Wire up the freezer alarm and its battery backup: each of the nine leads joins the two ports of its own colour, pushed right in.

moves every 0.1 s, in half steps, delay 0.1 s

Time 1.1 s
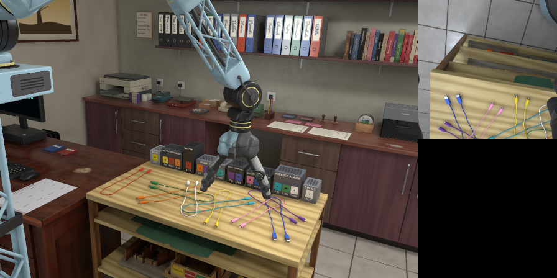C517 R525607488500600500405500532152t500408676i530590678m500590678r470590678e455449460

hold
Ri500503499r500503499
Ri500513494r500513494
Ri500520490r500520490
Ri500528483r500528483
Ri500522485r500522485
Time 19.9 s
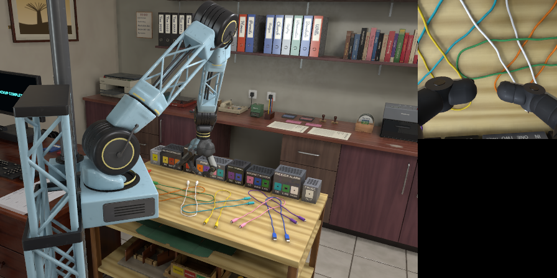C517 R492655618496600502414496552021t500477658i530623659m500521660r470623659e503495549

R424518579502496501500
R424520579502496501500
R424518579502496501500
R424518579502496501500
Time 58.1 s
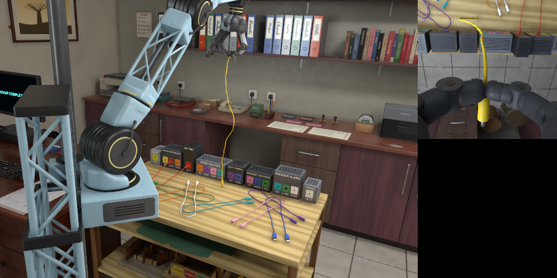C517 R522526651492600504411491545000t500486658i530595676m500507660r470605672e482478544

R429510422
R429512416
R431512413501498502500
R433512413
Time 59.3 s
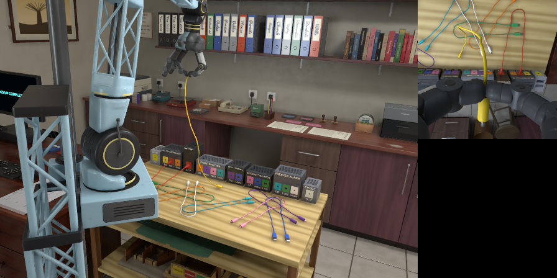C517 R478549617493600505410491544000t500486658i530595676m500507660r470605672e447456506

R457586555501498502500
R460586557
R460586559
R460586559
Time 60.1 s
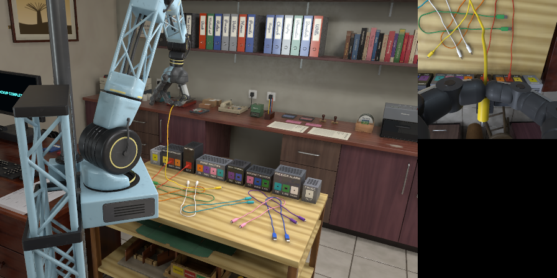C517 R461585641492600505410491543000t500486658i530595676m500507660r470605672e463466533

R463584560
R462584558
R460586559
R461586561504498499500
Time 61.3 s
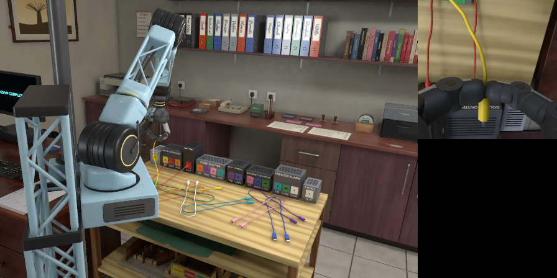C517 R436639677492599506409490540000t500486658i530595676m500507660r470605672e462501582

R462586558
R464586559
R468584557
R473580551
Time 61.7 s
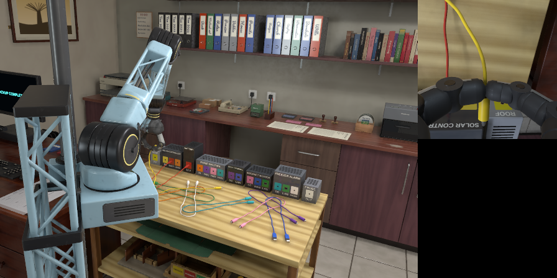C517 R428657688492599506409490540000t500486658i530595676m500507660r470605672e457518595

R477570546
R481558538
R488548532
R490538524
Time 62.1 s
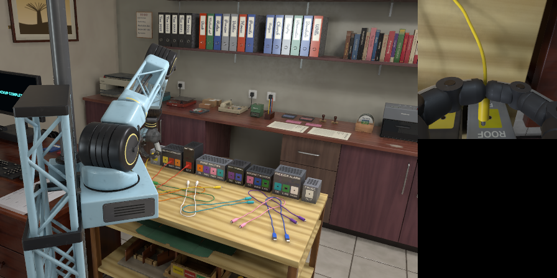C517 R424670697492599506409490540000t500486658i530595676m500507660r470605672e453531602

R492528517i500499500m500493496
R496514509
Rt500504498m500494496
R502498499502500501500t500502499i500503499m500496498r500501499
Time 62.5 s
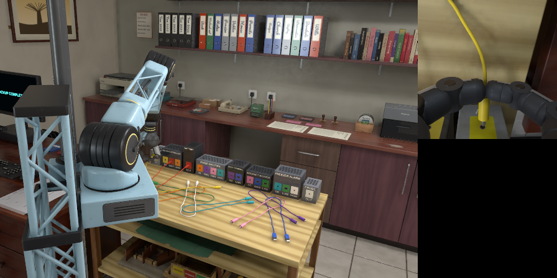C517 R423674699492599507409490540000t500487658i530594676m500507660r470605672e452536604

Ri500508497r500504497
R500498500i500509496
R500498500i500508496r500502498
hold
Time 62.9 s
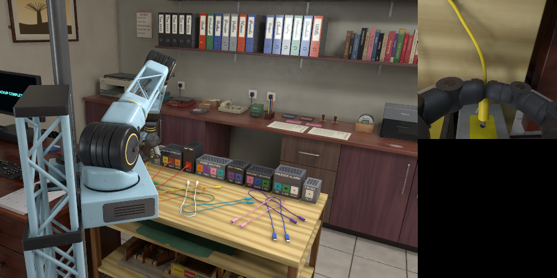C517 R423674699492599508409489540000t500486658i530603673m500507660r470608670e452535604

Ri500504498r500499500
R502498499
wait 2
R505504509487498506500t500505498i500501499m500493496r500501500
R508510521476496511500t500507496i500499500m500489493r500498501
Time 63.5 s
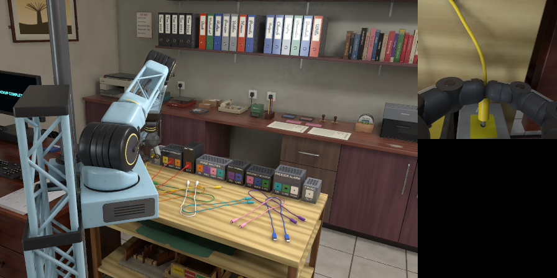C517 R423674699490599505409489540000t500486658i530607670m500507660r470607670e453538605

R512514522480496510500t500509495i500496502m500485491r500494503
R506512515t500511493i500493504m500483488r500493504
R502504508500500500500t500512493i500492504m500481488r500492504
R504504507i500493504
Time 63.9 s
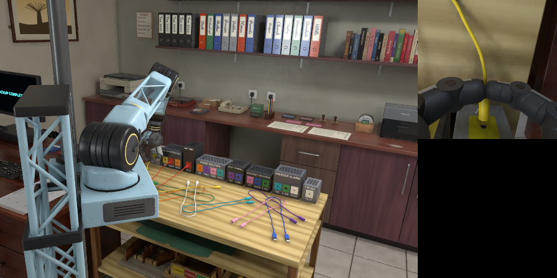C517 R425676703486599496409489540000t500487658i530601673m500507661r470601673e454549608

R506504509504500499500i500495502r500495503
R505500509506498498500t500511494i500495502m500483489r500496502
R505490509509498495500t500512493i500497501m500482488
R503490510509496495500t500513492m500479486
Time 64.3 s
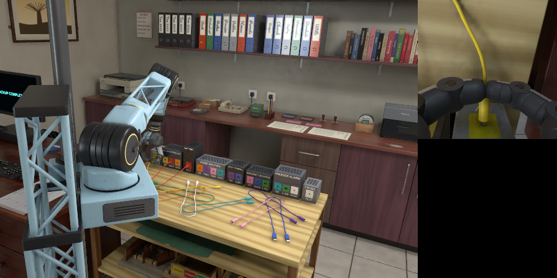C517 R425677704487599498408489539000t500487659i530595676m500507661r470595676e454549608

R505486511508498498500t500515490m500477483
R508484512506498498500t500517489m500474481
R509486516t500519487m500472478
R509488518
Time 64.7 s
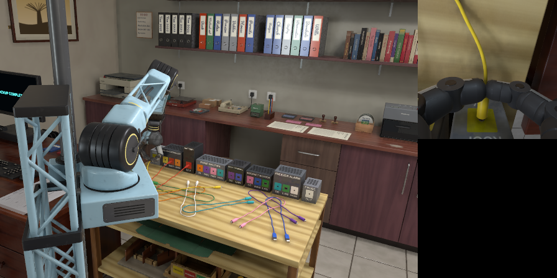C517 R425675704489599502408489537000t500487659i530595676m500507662r470594676e454545607

R512490520m500471477
R514490521
R512492520
R514492521
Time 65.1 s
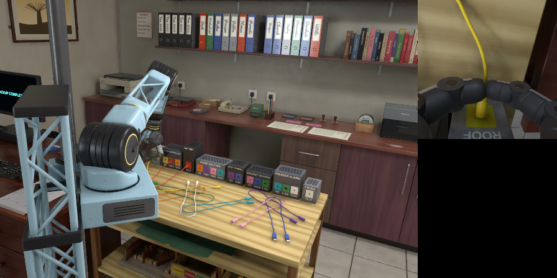C517 R425675705489599501408489537000t500487659i530595676m500507662r470594676e454547608

hold
R514492521
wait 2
R510494514t500517488i500503499m500474480r500503499
R506494507t500508493i500514493m500488489r500515492
R502496501t500497498i500519489m500505496r500522487
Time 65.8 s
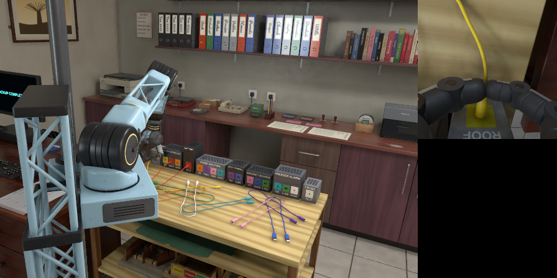C517 R425675705489599502408489537000t500487659i530596675m500507662r470596676e454546607

R501496498t500493500i500521487m500511499r500523485
R501494498t500492500i500518487m500512500r500517487
R499494496t500494500i500512491r500510492
Rt500497499m500503500
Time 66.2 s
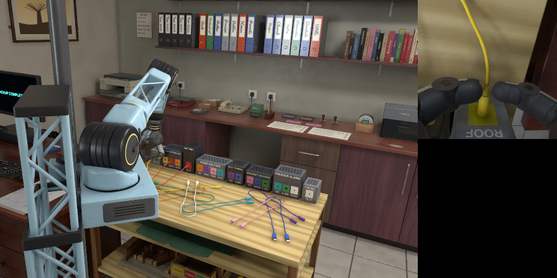C517 R426674705489599503408489537014t500481658i530622659m500518660r470622659e454544607

hold
Rm500499500
hold
R502498499
R501490498t500501501
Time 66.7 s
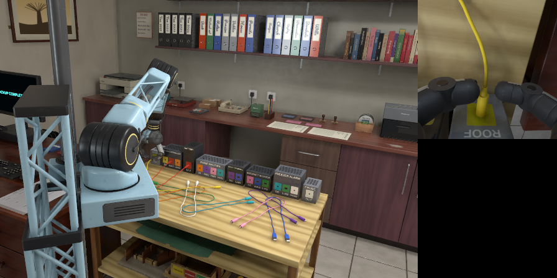C517 R425674705489599503408489537015t500480657i530624657m500518660r470624657e454544607

R499480496t500498500m500502500
R498466492t500498500m500503500
R501458487
R516450477500504500500
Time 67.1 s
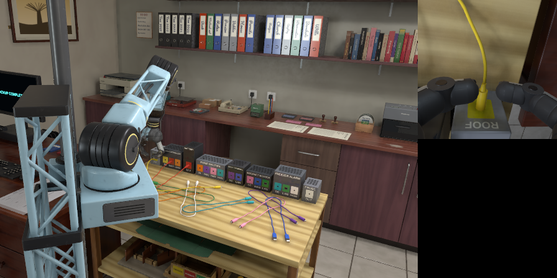C517 R425669704489599503408489537018t500478658i530624657m500520660r470624657e454541606

R532450464500508500500
R557458451500512500500
R575472442500514500500
R587484439498516501500
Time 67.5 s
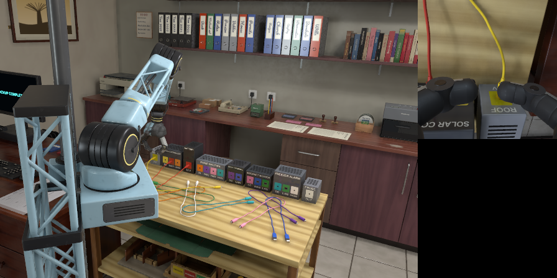C517 R433660696490599504410489542020t500478658i530625657m500521660r470624657e459528600

R589492438498516501500
R589498440498516499500
R589500440499516498500
R589500440499518498500
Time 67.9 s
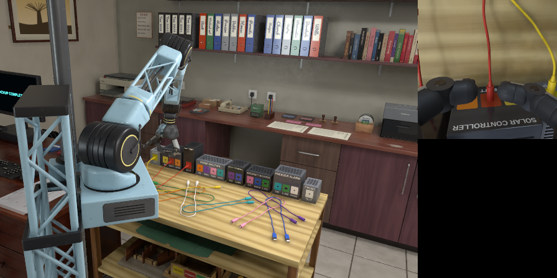C517 R452659683491599505415490552020t500478658i530625657m500521660r470624657e469518592

R591498440500518500500
R591498440498516501500
R591500438498516501500
R589500438499516498500
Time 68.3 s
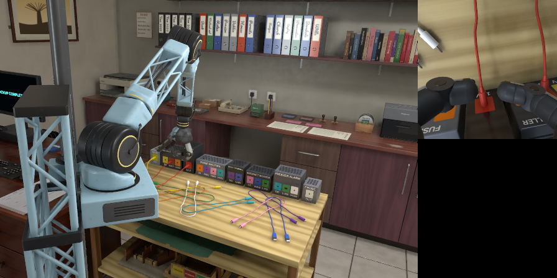C517 R470659671492599506422490562020t500478658i530625657m500521660r470624657e478511583

R589500438499516498500
R589500438498516499500
R591500440498518501500
R589504440500516500500
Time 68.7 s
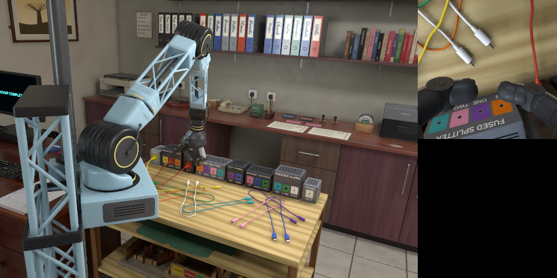C517 R489659658493600507430491571020t500478658i530625657m500521660r470624657e486506575

R586510443499516498500
R577520448499514498500
R567526457499514498500
R555532464500512500500
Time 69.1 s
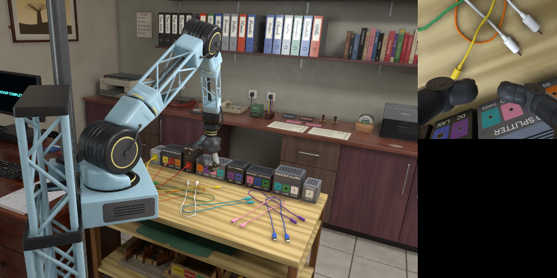C517 R506662647494600508439491578020t500478658i530625657m500521660r470624657e494505568

R541534474498510501500
R526534482
R516530489499504498500
R509516494
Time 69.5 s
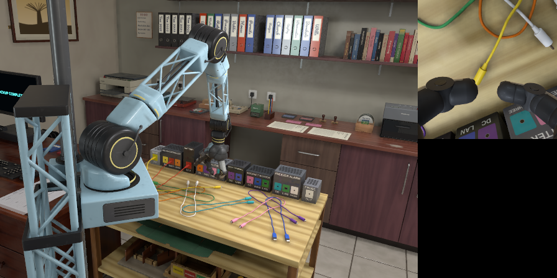C517 R514670642495600507444491582020t500478658i530625657m500521660r470624657e500509568

hold
hold
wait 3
R498500501
hold
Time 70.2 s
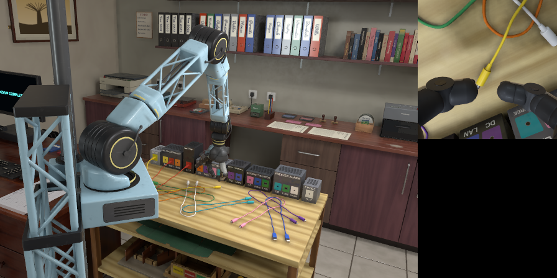C517 R514670642495600507444491583020t500478658i530625657m500521660r470624657e500509568

hold
hold
R499516502500498500500t500501500m500499500
R495534505500496500500
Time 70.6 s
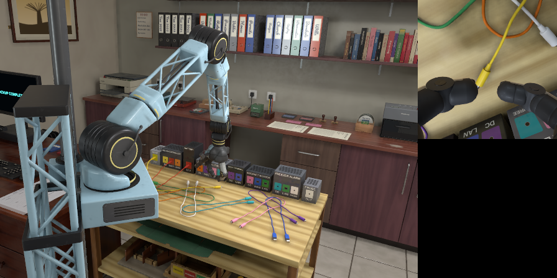C517 R514671642495600507444491582020t500478657i530625657m500521660r470624657e500510568

R493548506500496500500
R495550505500496500500
R497546503
R499540502
